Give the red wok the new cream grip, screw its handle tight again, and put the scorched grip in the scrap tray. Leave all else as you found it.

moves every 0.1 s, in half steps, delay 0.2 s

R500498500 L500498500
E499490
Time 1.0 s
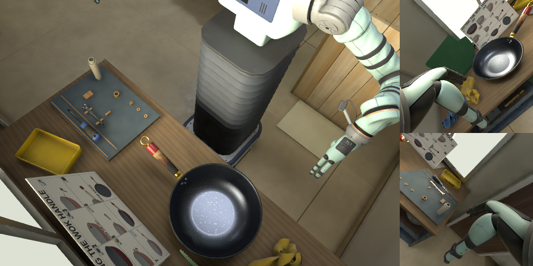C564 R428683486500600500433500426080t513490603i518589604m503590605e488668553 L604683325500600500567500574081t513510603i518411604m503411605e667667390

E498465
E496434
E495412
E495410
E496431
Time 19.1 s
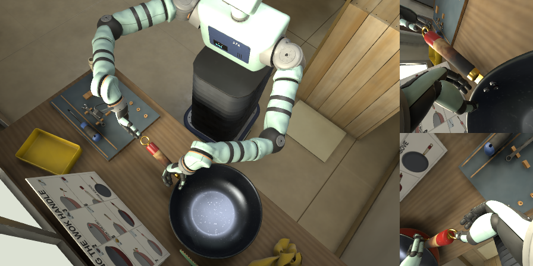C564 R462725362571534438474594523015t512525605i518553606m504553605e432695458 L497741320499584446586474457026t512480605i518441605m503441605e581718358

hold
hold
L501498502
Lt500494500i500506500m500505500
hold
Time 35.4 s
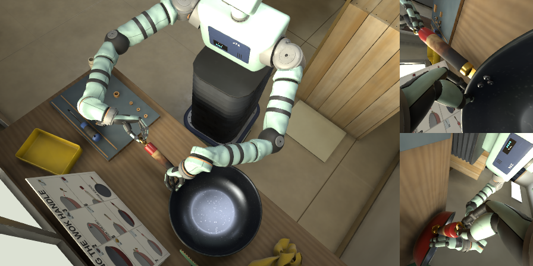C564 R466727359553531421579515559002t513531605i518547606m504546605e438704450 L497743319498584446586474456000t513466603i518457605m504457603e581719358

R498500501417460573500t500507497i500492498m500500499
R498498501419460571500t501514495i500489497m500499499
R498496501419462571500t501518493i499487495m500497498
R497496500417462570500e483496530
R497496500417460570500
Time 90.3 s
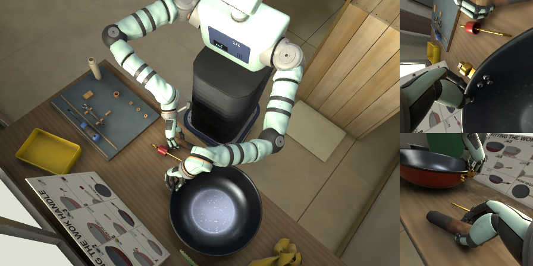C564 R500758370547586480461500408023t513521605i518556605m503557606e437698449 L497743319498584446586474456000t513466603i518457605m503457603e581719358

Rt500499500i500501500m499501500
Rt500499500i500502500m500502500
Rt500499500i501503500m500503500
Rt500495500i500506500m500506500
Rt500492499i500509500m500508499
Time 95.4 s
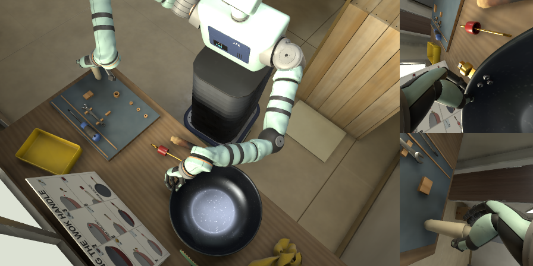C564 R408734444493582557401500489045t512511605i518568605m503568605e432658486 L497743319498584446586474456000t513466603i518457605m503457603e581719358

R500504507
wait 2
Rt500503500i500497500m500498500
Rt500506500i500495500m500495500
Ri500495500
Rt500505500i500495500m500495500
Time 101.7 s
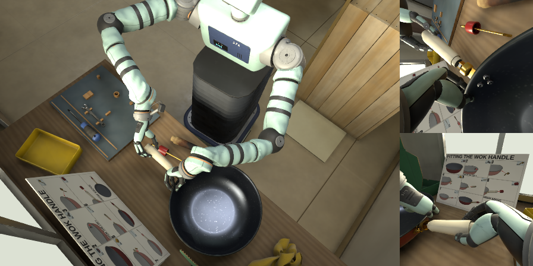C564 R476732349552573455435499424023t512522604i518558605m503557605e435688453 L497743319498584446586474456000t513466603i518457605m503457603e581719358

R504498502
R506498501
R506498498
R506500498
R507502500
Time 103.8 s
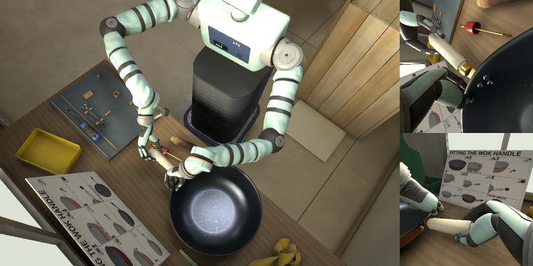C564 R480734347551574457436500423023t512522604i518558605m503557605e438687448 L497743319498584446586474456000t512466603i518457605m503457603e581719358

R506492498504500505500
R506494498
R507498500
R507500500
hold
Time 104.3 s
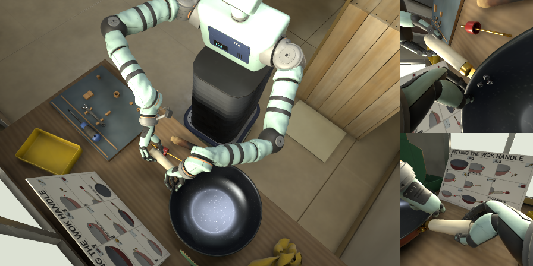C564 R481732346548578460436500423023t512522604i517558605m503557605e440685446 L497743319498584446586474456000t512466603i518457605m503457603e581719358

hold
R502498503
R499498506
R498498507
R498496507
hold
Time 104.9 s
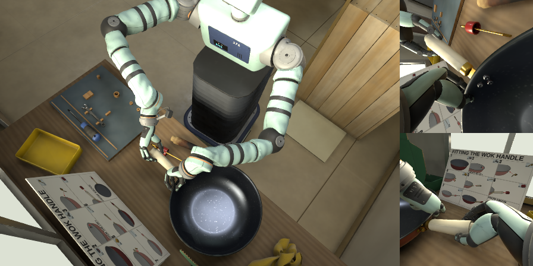C564 R481732346548578460436500423023t513522604i518558605m503557605e440685447 L497743319498584446586474456000t512466603i518457605m503457603e581719358

hold
Rt500509498i500493498m500497499
Rt500501500i500499500m500499500
R500498503t500499500i500501500m500501500
Rt500498500i500502500m500502500
Rt500498500i500502500m500503500
R500496503t500497500i500502500m500503500
Rt500492500i500508500m500508500
Rt500491500i500508500m500508500
Ri500506500
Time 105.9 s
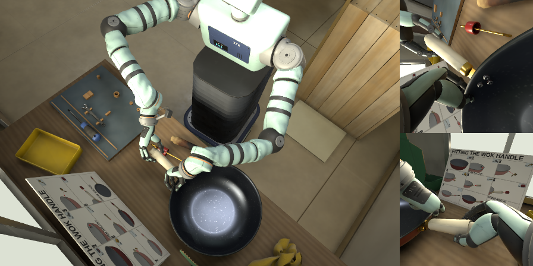C564 R480733346548578460436500423031t513518605i518562605m503561605e439685447 L497743319498584446586474456000t512466603i518457605m503457603e581719358

hold
hold
hold
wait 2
R496486508
R489476516 Lt508459469
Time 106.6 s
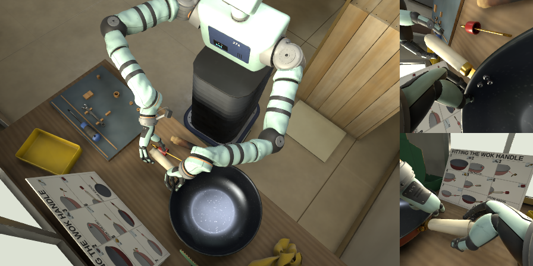C564 R480732346548578460436500423046t513510605i518569606m503569605e439685447 L497743319498584446586474456000t512466603i518457605m503457603e581719358

R486466528502500503500
R486462541507498510500t500499500i500501500m500501500
R493468553514498515500
R500480560517498520500e500448520
R504500555517494520500
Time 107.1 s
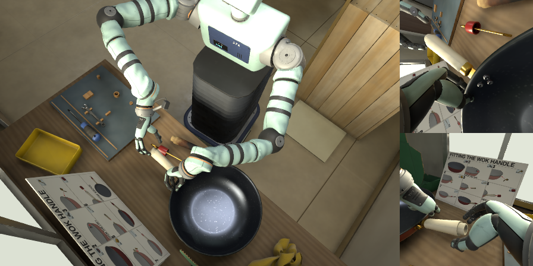C564 R477725355543583464436499423047t513509605i518569606m503569605e437677453 L497743319498584446586474456000t513466603i518457605m503457603e581719358

R505522544514492515500
R505548526506488505500
R505566514500482497500
R505574506498482494500
R504572505495484494500
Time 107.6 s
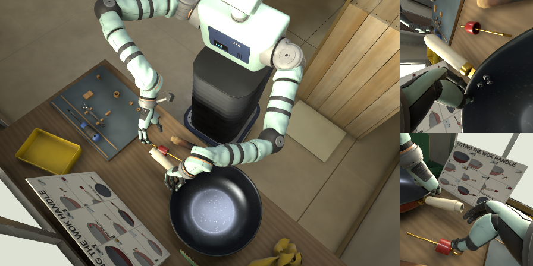C564 R477735364538589475444500417047t513509605i518569605m503569605e435676456 L497743319498584446586474456000t513466603i518457605m503457603e580719358

R504556505496486495500
R502536503498490497500
R502516503
hold
hold
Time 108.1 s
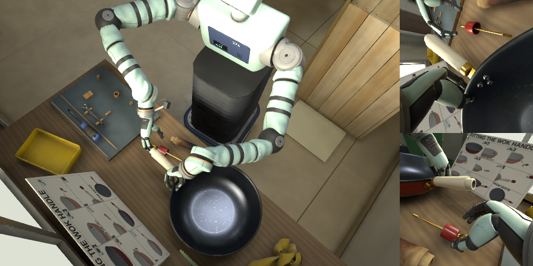C564 R478749365544587477454500411047t512509605i518569605m503569605e433687456 L497743319498584446586474456000t513466603i518457605m503457603e581719358

R508506497
R514518495
R517528492
R520532493
R518526494
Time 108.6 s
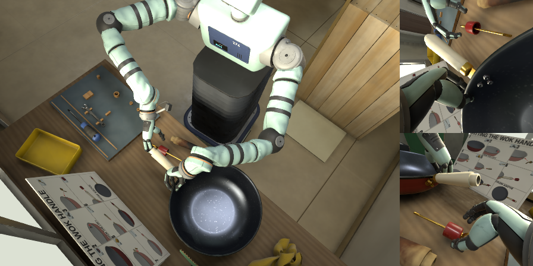C564 R480753363544587477454500411047t512509605i518569605m503569605e434690454 L497743319498584446586474456000t513466603i518457605m503457603e581719358

R512518496
hold
hold
R502496503
Rt500504500i500495500m500495500
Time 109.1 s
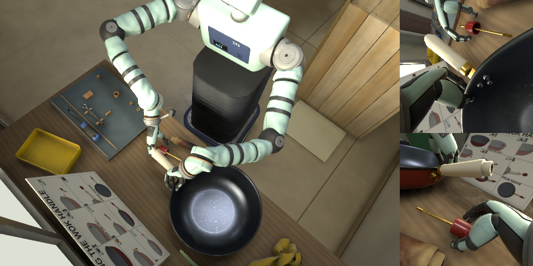C564 R482757362544587477453500411047t512509605i518569605m503569605e436694452 L497743319498584446586474456000t513466603i518457605m503457603e581719358

hold
Rt500505500i500495500
Rt500504500i500495500m500495500
Rt500504500i500494500m500495500
Rt500505500i500494500m500495500
Rt500505500i500494500m500495500
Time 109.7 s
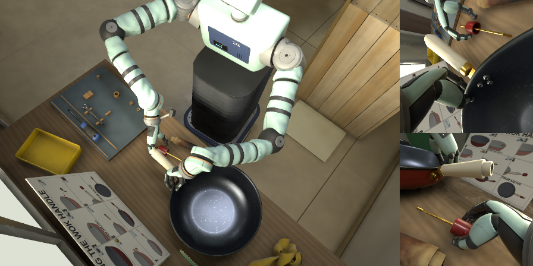C564 R483757362544587477454500411035t513515605i518562606m503562605e436694452 L497743319498584446586474456000t513466603i518457605m503457603e581719358

Rt500505500i500494500m500495500
Rt500500499i500499500m500495500
Rt500508498i499495498m500499499
Rt501517496i499491497m500497498
Rt502524494i499487496m501496498
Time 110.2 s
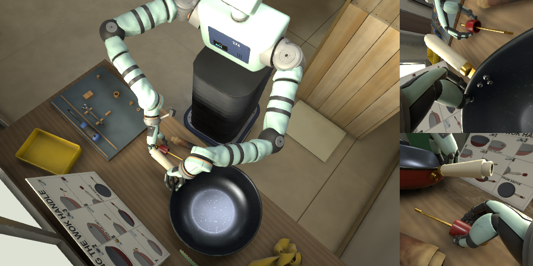C564 R483757362544587477453500411028t513516605i518557606m503557605e436694452 L497743319498584446586474456000t513466603i518457605m503457603e581719358

Rt502522494m501494498
Ri500486496
Rm500493498
hold
hold
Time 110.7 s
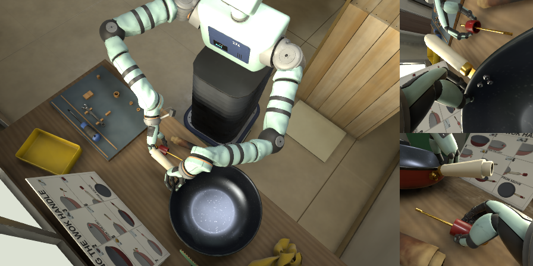C564 R483757362544587477453500411026t512519604i518557605m504558605e436694452 L497743319498584446586474456000t513466603i518457605m503457603e581719358

R501488502
R500476503
R495462506
R487446512501502504500
R471436522506506511500
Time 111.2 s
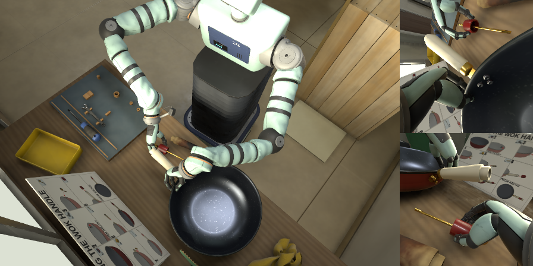C564 R482753362544587477453500411026t512519604i518557605m503558605e435691453 L497743319498584446586474456000t513466603i518457605m503457603e581719358

R459430529510510513500
R452426533511512514500e499424528
R448424537513512518500
R448422537513512518500
R446424535513512518500
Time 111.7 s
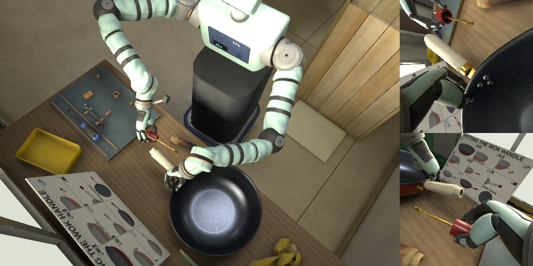C564 R470735369531593480446501416026t512519604i518557605m503558605e434672460 L497743319498584446586474456000t513466603i518457605m503457603e581719358

R447430530512512516500
R449436519509510516500
R452452496508506511500
R458468477505504506500
R470482473
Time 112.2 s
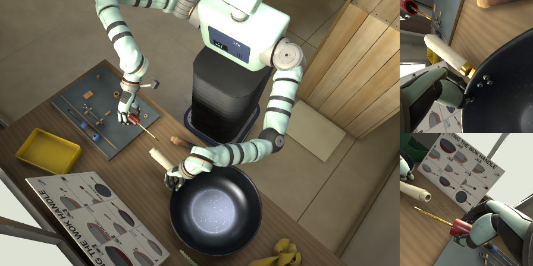C564 R455719374517598487438500422026t512519604i518557605m503558605e435661467 L497743319498584446586474456000t513466603i518457605m503457603e581719358

R483490478
R493494488t503520494
hold
hold
hold
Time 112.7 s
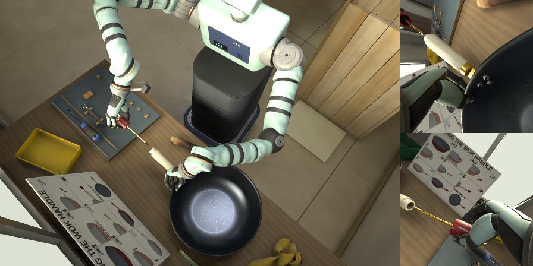C564 R450717369515598488437500422026t513519604i518557605m503558605e436661464 L497743319498584446586474456000t513466603i518457605m503457603e581719358

R503502498500502503500
R508506491501504504500
R516510485501504504500
R526512481501504504500
R538514474
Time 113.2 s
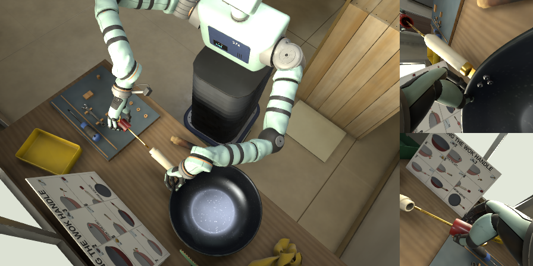C564 R452718367513598488436499424026t513519604i518557605m503558605e438661461 L497743319498584446586474456000t513466603i518457605m503457603e581719358

R549516468
R555518466
R555518466
R546514471
R535510476
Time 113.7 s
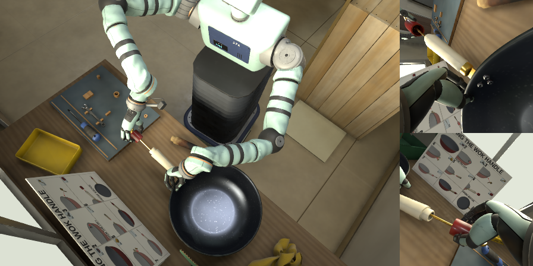C564 R464724358512599488435499424026t513519604i518557605m503558605e445663448 L497743319498584446586474456000t513466603i518457605m503457603e581719358

R527508482
R520506487
R516502491
R512502493
R512502493
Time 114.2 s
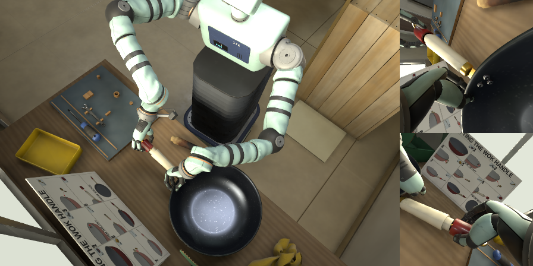C564 R471727353512599488435499424026t513519604i518557605m503558605e450665442 L497743319498584446586474456000t513466603i518457605m503457603e581719358

R511502494
R509500496
R509500498
hold
hold
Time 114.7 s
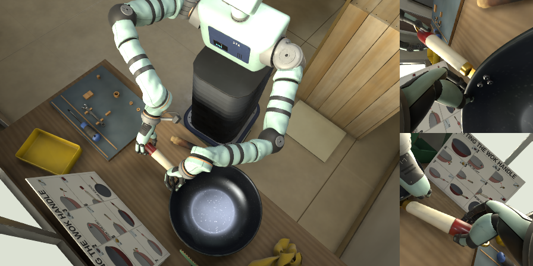C564 R474728350512599488435499424026t513519604i518557605m503558605e452666439 L497743319498584446586474456000t513466603i518457605m503457603e581719358

Rt502515496i499489497m500495498
Rt501505499i500496499m500498499
Rt500499500i500501500m500501500
Rt500499500i500502500
Rt500499500i500502500m500502500
Rt500498500i500502500m500503500
Rt500495500i500506500m500506500
hold
Rt500497500
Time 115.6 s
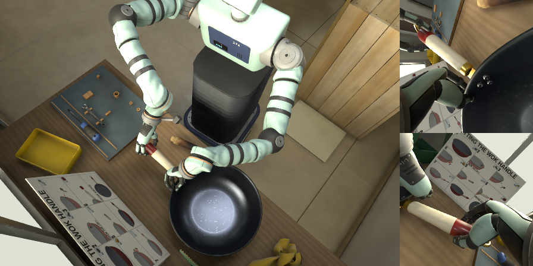C564 R474729350512599488435499424034t512515604i518561605m503562605e452666439 L497743319498584446586474456000t513466603i518457605m503457603e581719358

R501496502
Rt500499500i499502500m500502500
Rt501498500i499502500
hold
hold
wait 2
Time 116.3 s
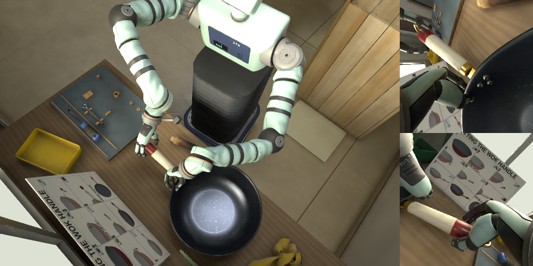C564 R474729350512599488435499424043t513511604i517567605m503567605e452666439 L497743319498584446586474456000t513466603i518457605m503457603e581719358

R499484506
R496472508500500497500
R491466512497500490500
R485468514496502481500
R480478517495504474500
R480488520493504468500
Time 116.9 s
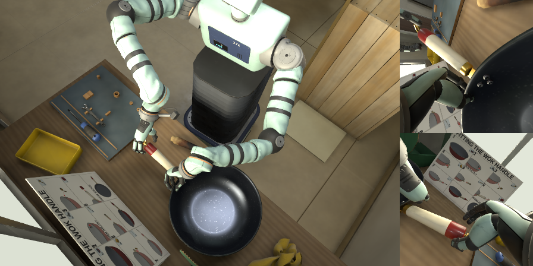C564 R472723352519597486434502425044t513511604i517567605m503567605e448665443 L497743319498584446586474456000t513466603i518457605m503457603e581719358

R480490520494504465500
R479490518494504465500
R479492518494504465500
R482494519494504465500
R482492519494504465500
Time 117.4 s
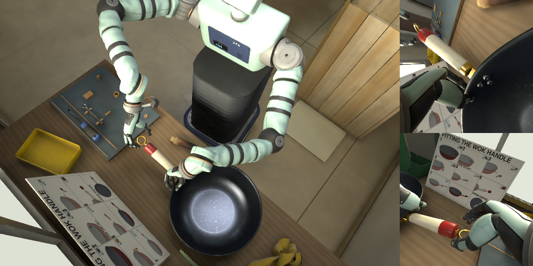C564 R467720356548585480435519427044t513511604i517567605m503567605e438672454 L497743319498584446586474456000t513466603i518457605m503457603e581719358

R480494517494504465500t500503500i500497500m500497500
R482498516492506463500t500509500i500492500m500492500
R486502515492508466500t500512500i500488500m500488500
R490506513492508466500t500512500i500489500m500488500
R491508512492508466500t500502500i500498500m500499500
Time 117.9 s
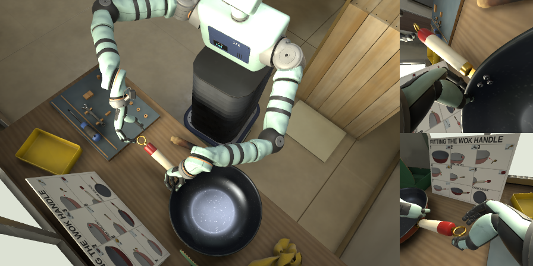C564 R463719360572564472440536428031t513517605i517561606m503561605e431681463 L497743319498584446586474456000t513466603i518457605m503457603e581719358

R491508512492508466500t500509498i500494498m500497499
R491508512492508466500t500502500i500498500m500498500
R490508513492508466500t500504499i500495499m500497499
R491508512492508466500t501509497i500493498m500496499
R494508509494508472500t500499500i501500500m501500500
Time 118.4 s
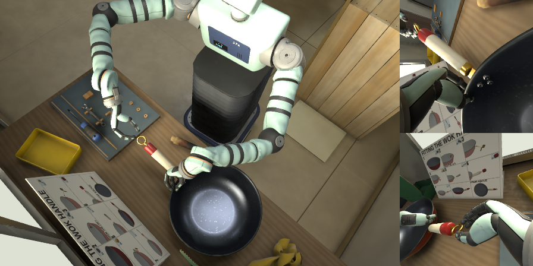C564 R460721362586535462449549430015t513526604i517553605m503554605e427692470 L497743319498584446586474456000t513466603i518457605m503457603e581719358

R498504507496506481500t500505499i500497500m500498500
R501500504497502490500t499495502i500504502m500501501
Rt500501500i500499500m500499500
Rt499496502i500503501m500501501
Rt500498501i500502500
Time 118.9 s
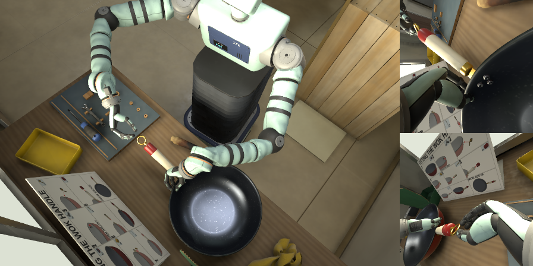C564 R459723363588520458454555430011t513528604i518551605m503553605e427699473 L497743319498584446586474456000t513466603i518457605m503457603e581719358

hold
Rt500499500
hold
R504496502
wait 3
R504498499532516476500
R507502500563530450500
R507502500571534441500e511460464
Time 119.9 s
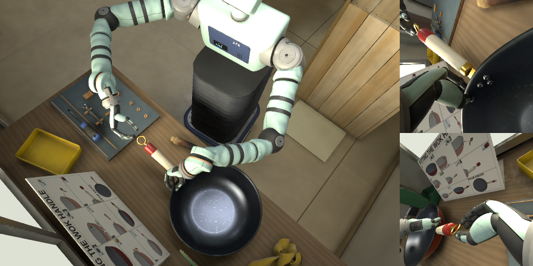C564 R459723363588519457454558433015t513525604i518553605m504553606e427697472 L497743319498584446586474456000t513466603i518457605m503457603e581719358

R504500502573534440500
R502496506574534442500
R505498506574534442500
R504498505572534443500
R505498504566532445500
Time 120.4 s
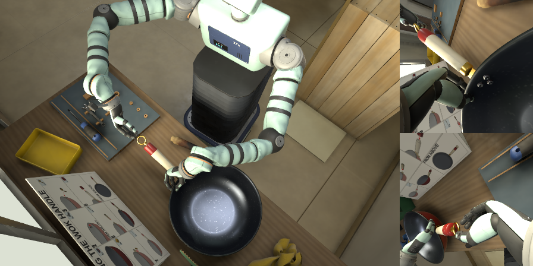C564 R459723362578508438491600502015t513525604i518553605m504553606e430689463 L497743319498584446586474456000t513466603i518457605m503457603e581719358

R515500496540518467500
R523506488514506489500t500503500i500498500m500497500
R525508484t500505500i500496500m500494500
R524506485t500505500i500496500
R514502492t500505500i500495500m500494499
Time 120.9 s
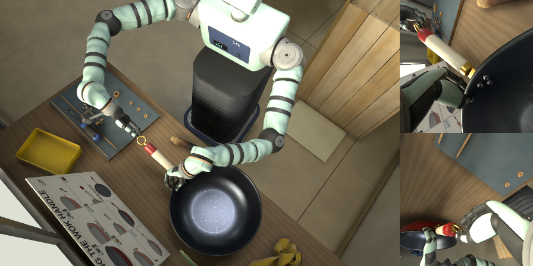C564 R463725359569512428525589539011t513527605i518552605m504551606e433690456 L497743319498584446586474456000t513466603i518457605m503457603e581719358

Rt500505500i500495500m500494499
Rt500505500i500495500m500494500
R504496502505502496500t500505500i500495500m500500499
R505496504529514476500t500503499i500499499m500498499
R505496504555526453500t501509497i500496498m500496498
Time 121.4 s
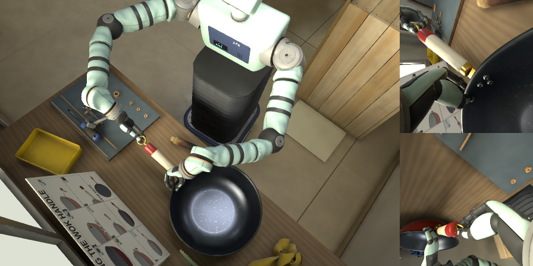C564 R465726358569512428525588539001t513532605i518545605m503546606e434690454 L497743319498584446586474456000t513466603i518457605m503457603e581719358

R505496504568532444500t502514494i499493496m500492497
R505494504569534443500t502515493i499492496
R506494505571534441500t502515494i499492497m501492496
R506494505570534440500
R505494504569534443500
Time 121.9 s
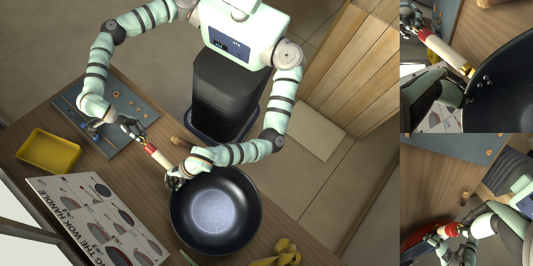C564 R465726358557526422569536563000t513535604i517542604m503545606e438694448 L497743319498584446586474456000t513466603i518457605m503457603e581719358

R504494502569534443500t501511496i500494498m500495498e507518492
R504492502569534443500t500504499i500498499m500499500
R502492503563532447500t500499500i500501500m500501500
R501494504531516474500i500502500m500502500
R500496507497500502500t500499499i500503500m500502499
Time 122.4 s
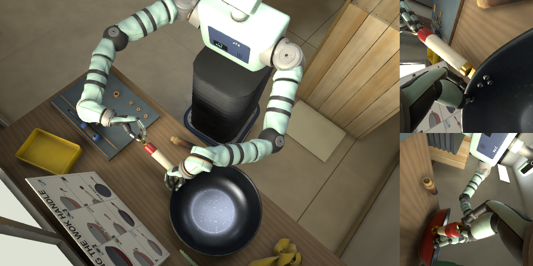C564 R466726358553548430583456534000t512534604i517542604m504545606e438699449 L497743319498584446586474456000t513466603i518457605m503457603e581719358

R496494511479492516500t500499500i500503500m500502500
R489490516471486522500t501495500i500507500m500506500
R483488520461482532500t501493500i500508500m500506500
R480488523451478542500t501492500i500508500
R483492518437470553500t500496500i500505501m500502500
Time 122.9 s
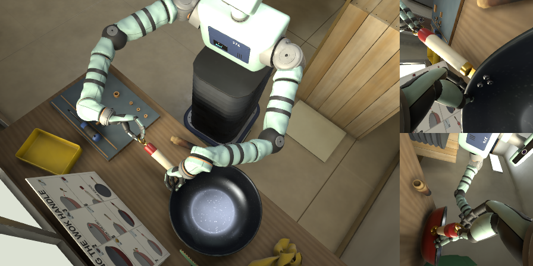C564 R463725360553545428584465540007t513530604i517549605m504550606e437697451 L497743319498584446586474456000t513466603i518457605m503457603e581719358

R488494511427464563500t500499500i500501501
R495496506424464565500
R500498503422462566500
R501498502422462566500e492480516
R500498500422462566500
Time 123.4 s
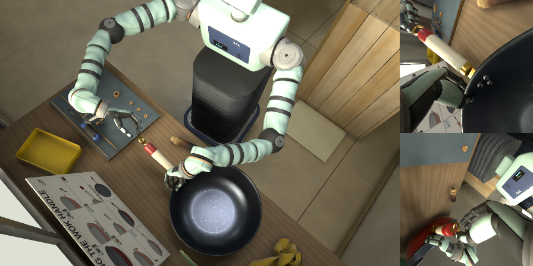C564 R459724363558524422565544562016t513525604i517554605m504553605e434692454 L497743319498584446586474456000t513466603i518457605m503457603e581719358

R498498501421464565500
R498498501423464563500
R499494498422464566500
R499494498421464565500
R500494500423462563500e489518528
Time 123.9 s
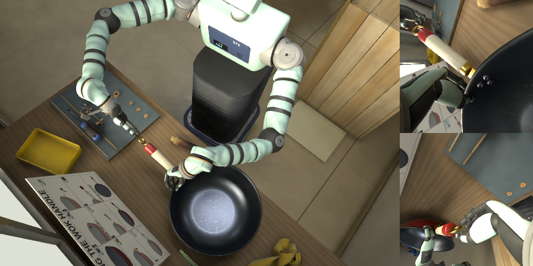C564 R459723362575509435501599515015t513525604i517553605m504553605e430690464 L497743319498584446586474456000t513466603i518457605m503457603e581719358

R503494500423462563500
R503492500421464565500
R501492502427468560500
R501494502455480537500
hold
